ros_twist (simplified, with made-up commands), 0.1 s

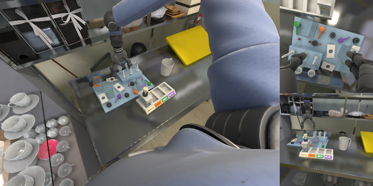R 768 -161 232, 0 0 -100, -36 93 0, 125, tips 0 -75 178, 15 73 179, -15 73 179. Head -24 53. Camera 126 -36 806, 54 -24 -80, -40 -92 0

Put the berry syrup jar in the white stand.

twist: {linear: {x: -0.039, y: -0.073, z: -0.003}, angular: {x: 0.03, y: 0.00, z: 0.71}}
gripper: {position: 0.123}
thumb: {thumb_x: 0.000, thumb_y: 0.078, thumb_z: 0.013}
index: {index_x: 0.000, index_y: -0.059, index_z: 0.009}
middle: {middle_x: 0.000, middle_y: -0.059, middle_z: 0.009}
head: {pan: 0.00, tilt: 0.00}
